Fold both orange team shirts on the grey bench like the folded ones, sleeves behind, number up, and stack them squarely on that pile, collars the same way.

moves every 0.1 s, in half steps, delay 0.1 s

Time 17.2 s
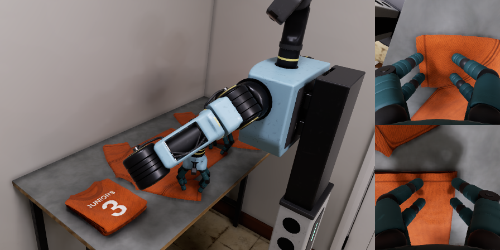C527 R544677553500600500579500439042t519471631i519529632m481529632r481471631e603602599 L515677484500600500400500510042t519529631i519471631m481471631r481529631e481613417

hold
hold
hold
R499498498
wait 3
R502500499
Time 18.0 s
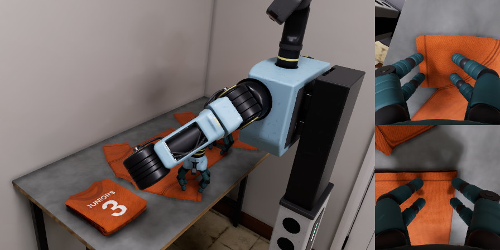C527 R544677553500600500579500439042t519471631i519529632m481529632r481471631e602603599 L515677484500600500400500510042t519529631i519471631m481471631r481529631e481614417

R502504499 L499504498
R504508498 L497508499
R504512498 L497512499
R503512497 L497512499
R501510497 L500510500
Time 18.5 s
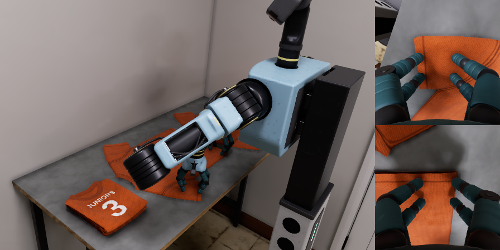C527 R544678553500600500579500439042t519471631i519529632m481529632r481471631e602603599 L515678484500600500400500510042t519529631i519471631m481471631r481529631e481614416

R502508499 L500508500
R502506499 L500506500
R502506499 L502506499
R502504499 L502504499
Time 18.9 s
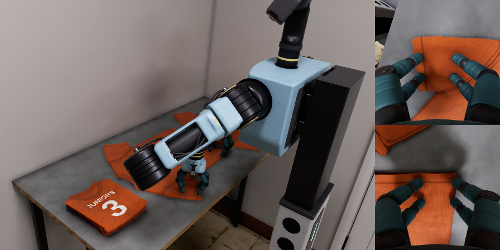C527 R544679553500600500579500439042t519471631i519529632m481529632r481471631e602604598 L514680484500600500400500510042t519529631i519471631m481471631r481529631e481614416

R502504499 L502504499
L502504499
R502502499 L502504499
R502504499 L502504499
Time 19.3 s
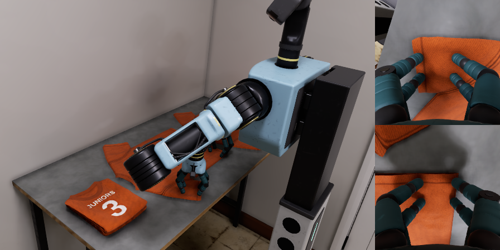C527 R544680553500600500579500439042t519471631i519529632m481529632r481471631e602604598 L515680484500600500400500510042t519529631i519471631m481471631r481529631e481614417

R502504499 L502504499
R502504499 L500504500
R502504499 L500504500
R502504499
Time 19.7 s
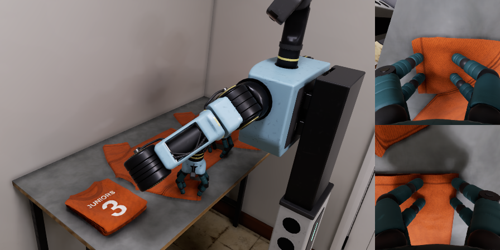C527 R544681553500600500579500439042t519471631i519529632m481529632r481471631e602604598 L515681484500600500400500510042t519529631i519471631m481471631r481529631e481615417

R502504499
hold
hold
Ri500500499m500500499
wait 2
Lt500500501i500500501m500500501
Rt500502499r500501500 Lt500499501i500501501m500501501r500499501
R500504500t500504499i500495500m500495500r500505499 L499502498t500496499i500506499m500506499r500494499
Rt500509498i500487498m500487498r500514497 Lt500489497i500516496m500516496r500484496
R498502501t500517495i500474492m500474492r500526491 L497504499t500482494i500527491m500527491r500473491
